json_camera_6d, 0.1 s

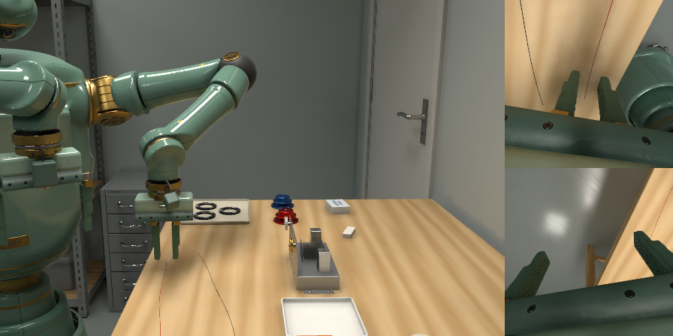R -317 94 776, 0 97 23, 86 -12 50, 110. L -174 171 1019, 0 97 23, -99 2 -10, 25. Camera 1232, 0 -97 -23
{"right": {"position": [-0.317, 0.094, 0.776], "rotation": [-0.515, -0.193, 0.835, 0.857, -0.118, 0.501], "gripper": 0.110}, "left": {"position": [-0.174, 0.171, 1.019], "rotation": [0.100, 0.225, -0.969, -0.995, 0.020, -0.098], "gripper": 0.025}}

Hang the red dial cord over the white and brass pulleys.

{"right": {"position": [-0.317, 0.094, 0.776], "rotation": [-0.515, -0.193, 0.836, 0.857, -0.118, 0.501], "gripper": 0.110}, "left": {"position": [-0.174, 0.171, 1.019], "rotation": [0.101, 0.225, -0.969, -0.995, 0.021, -0.099], "gripper": 0.018}}
